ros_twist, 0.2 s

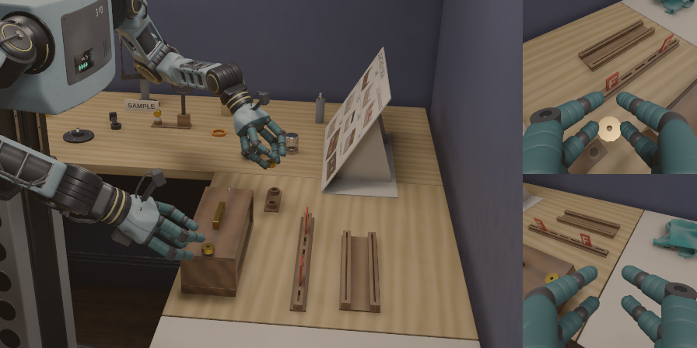R 451 -320 208, 67 47 -57, 58 -82 0, 23, tips 19 -20 131, 19 20 131, -19 20 132, -19 -19 131. L 473 158 158, 65 -37 -66, -50 -87 0, 11, tips 18 14 131, 19 -14 131, -19 -19 132, -19 18 132. Base. Camera 880 -1380 895, -24 86 -44, 96 28 1

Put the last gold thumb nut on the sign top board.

right_twist: {linear: {x: 0.000, y: 0.000, z: 0.000}, angular: {x: 0.00, y: 0.00, z: 0.00}}
right_gripper: {position: 0.023}
right_thumb: {thumb_x: 0.000, thumb_y: 0.000, thumb_z: 0.000}
right_index: {index_x: 0.000, index_y: 0.000, index_z: 0.000}
right_middle: {middle_x: 0.000, middle_y: 0.000, middle_z: 0.000}
right_ring: {ring_x: 0.000, ring_y: 0.000, ring_z: 0.000}
left_twist: {linear: {x: -0.155, y: -0.153, z: -0.001}, angular: {x: -0.04, y: -0.06, z: -0.49}}
left_gripper: {position: 0.012}
left_thumb: {thumb_x: 0.000, thumb_y: 0.000, thumb_z: 0.000}
left_index: {index_x: 0.000, index_y: 0.000, index_z: 0.000}
left_middle: {middle_x: 0.000, middle_y: 0.005, middle_z: 0.000}
left_ring: {ring_x: 0.000, ring_y: -0.006, ring_z: -0.003}
cmd_vel: {linear: {x: 0.000, y: 0.000}, angular: {z: 0.00}}
